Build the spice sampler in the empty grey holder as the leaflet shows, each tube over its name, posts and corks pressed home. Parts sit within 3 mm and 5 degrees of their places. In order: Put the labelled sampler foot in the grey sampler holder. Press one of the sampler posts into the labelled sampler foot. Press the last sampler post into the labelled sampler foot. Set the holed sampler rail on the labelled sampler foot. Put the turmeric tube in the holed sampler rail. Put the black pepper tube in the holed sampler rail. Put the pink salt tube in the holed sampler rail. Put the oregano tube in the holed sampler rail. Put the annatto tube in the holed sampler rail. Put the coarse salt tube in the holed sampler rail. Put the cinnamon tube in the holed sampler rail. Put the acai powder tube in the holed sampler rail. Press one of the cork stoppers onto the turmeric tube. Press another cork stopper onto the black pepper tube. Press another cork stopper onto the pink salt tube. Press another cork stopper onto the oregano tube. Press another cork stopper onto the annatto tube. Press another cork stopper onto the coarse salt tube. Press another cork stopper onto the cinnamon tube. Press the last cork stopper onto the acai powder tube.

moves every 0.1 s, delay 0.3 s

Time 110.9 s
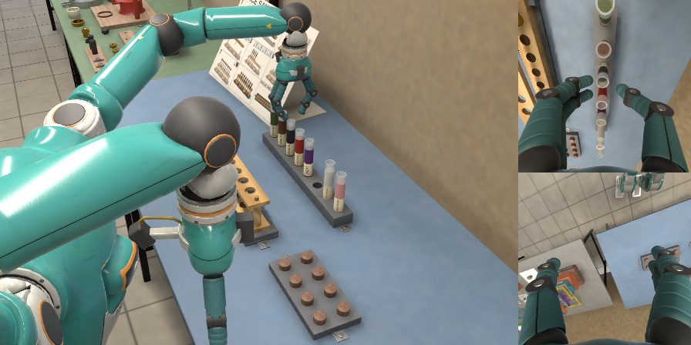C536 R490625360500600499488501599126t500425646i512574647m488574647e427580321 L519672559499600498592502540033t500526645i512476647m488475646e446621555

L500507500501499499500
L500513500
L500517500
L500517500t500496500i500504500m500503500
L500516499t500495500i500505500m500504500
L500513499t500495500i500505500m500504500
L500508500t500495500i500505500m500504500
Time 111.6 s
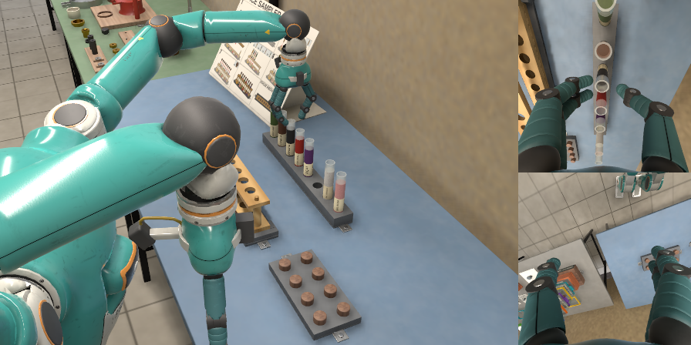C536 R490625360500600499488501599126t500425646i512574647m488574647e427580321 L519678559499600500591501541033t500526645i512476647m488475646e445623556

Lt500495500i500505500m500504500
L500500500t500495500i500505500m500504500
Lt500495500i500505500m500504500
Lt500495500i500505500m500504500
Lt500501500i500501500m500501500
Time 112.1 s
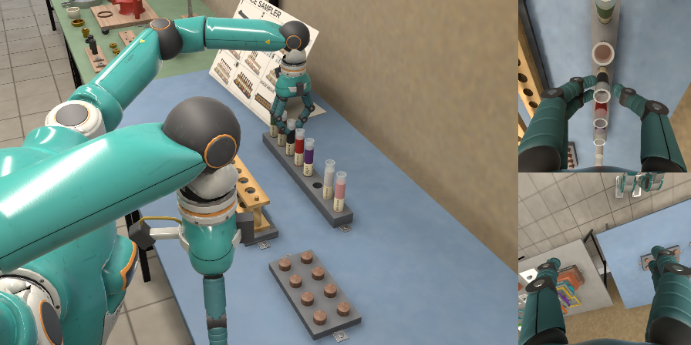C536 R490625360500600499488501599126t500425646i512574647m488574647e427580321 L519682559500600499591501541019t500518645i512483647m488481646e445624556

Lt500495498i500504498m500503499
L500499500t500490496i500507497m500506498
L500489500t500486494i500510496m500509497
L499477500
L495473500t500488495i500511496m500510496
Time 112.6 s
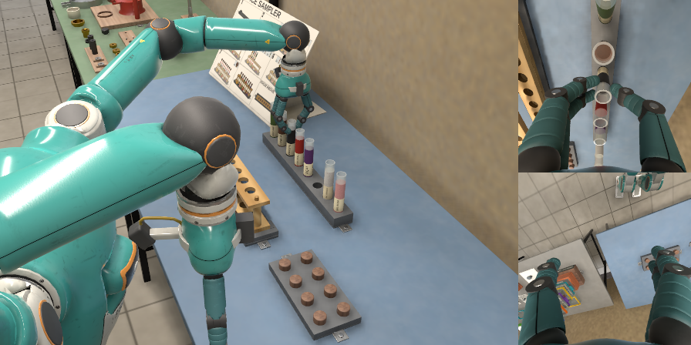C536 R490625360500600499488501599126t500425646i512574647m488574647e427580321 L519682559499600499591501541013t500515645i512486647m488483646e445624556

L489475499
L476474497
L462474496i500510496
L455475495
L453478494
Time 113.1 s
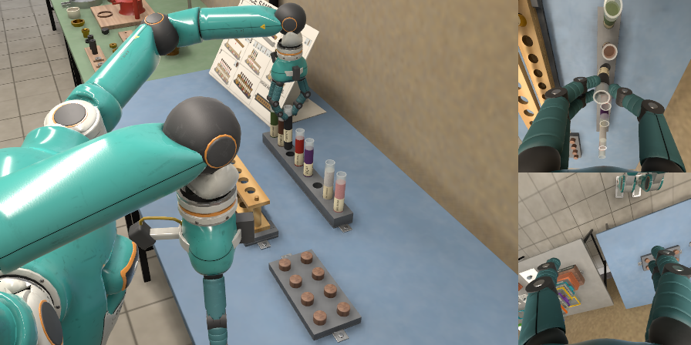C536 R490625360500600499488501599126t500425646i512574647m488574647e427580321 L513669558500600499591501541012t500514645i512486646m488484646e440620557

L452479494
L452481494
L452483494
L454486494
L462493496
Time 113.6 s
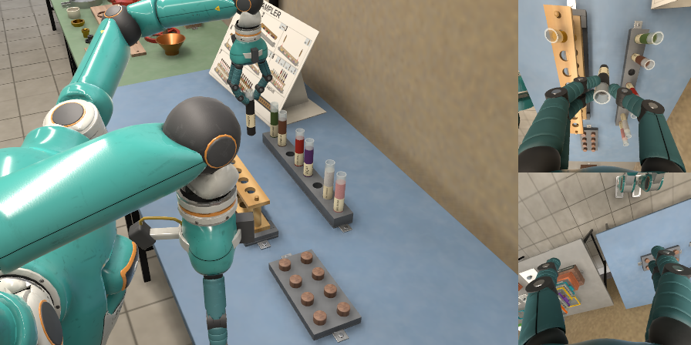C536 R490625360500600499488501599126t500425646i512574647m488574647e427580321 L488657554500600500591500541012t500514645i512486646m488484646e416618562

L474500497e478505500
L486504498
L495504499499500501500
L499503500
hold
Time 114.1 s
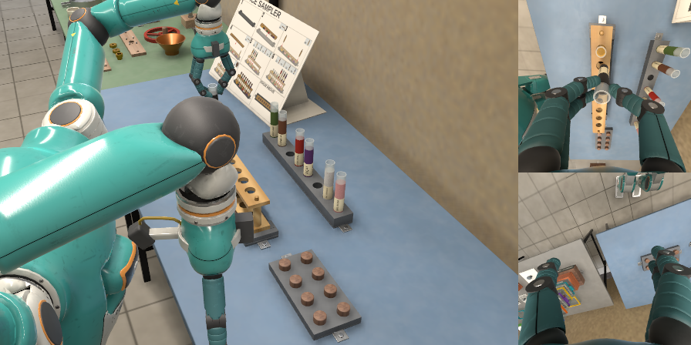C536 R490625360500600499488501599126t500425646i512574647m488574647e427580321 L470654551500600499591500541012t500514645i512486646m488484646e401620562

hold
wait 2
L499506500499500501500
L499512501498500501500
L499517501
L500520500
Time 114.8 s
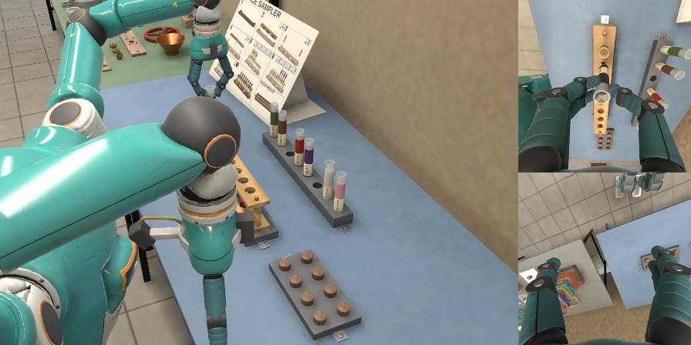C536 R490625360500600499488501599126t500425646i512574647m488574647e427580321 L470655551499600498591502541012t500514645i512486646m488484646e401620562

L500527500500501500500
L500534500
L500532500
L500525500
L500519500e499504501
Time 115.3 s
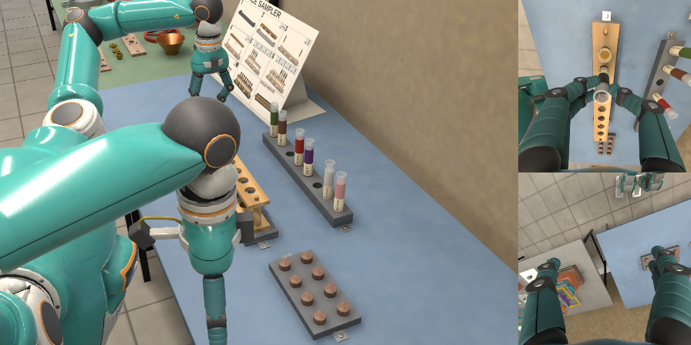C536 R490625360500600499488501599126t500425646i512574647m488574647e427580321 L470668551498600497592503540012t500514645i512486646m488484646e398620561

L500515500
L501508500
hold
hold
Lt500491497i500507498m500508498
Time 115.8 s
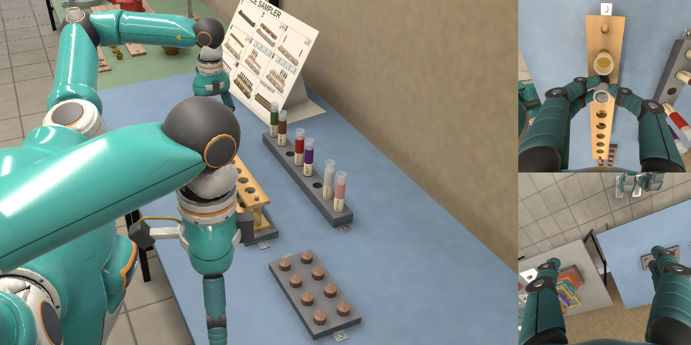C536 R490625360501600499488501599126t500425646i512574647m488574647e427580321 L470679551498600497592503540011t500514645i512486646m488484646e397621561

L500500500t500497499i500503499m500503499
Lt500501500i500499500m500499500
L500498500t500502500i500498500m500498500
L500488500t500503500i500497500m500497500
L501477499t500504500i500496500m500496500
L505474496t500509500i500491500m500492500
L512476491m500494500
L525482483m500497500
